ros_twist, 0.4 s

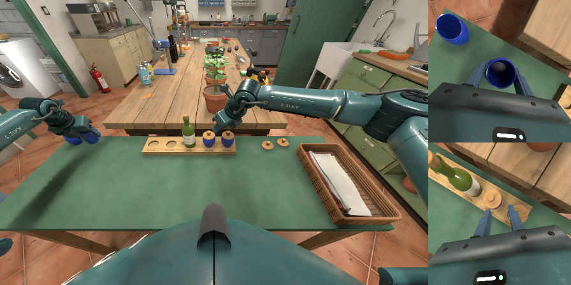R 558 -22 936, 37 33 -87, 67 -74 0, 36. L 575 545 879, 41 10 -91, 25 -97 1, 58. Base. Head 0 45. Camera 111 0 1298, 71 0 -71, 0 -100 0

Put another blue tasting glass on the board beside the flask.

right_twist: {linear: {x: -0.009, y: -0.127, z: 0.008}, angular: {x: 0.00, y: 0.01, z: -0.29}}
right_gripper: {position: 0.036}
left_twist: {linear: {x: -0.018, y: -0.158, z: 0.020}, angular: {x: -0.01, y: -0.01, z: -0.40}}
left_gripper: {position: 0.055}
cmd_vel: {linear: {x: 0.000, y: 0.000}, angular: {z: 0.000}}
head: {pan: 0.00, tilt: 0.00}
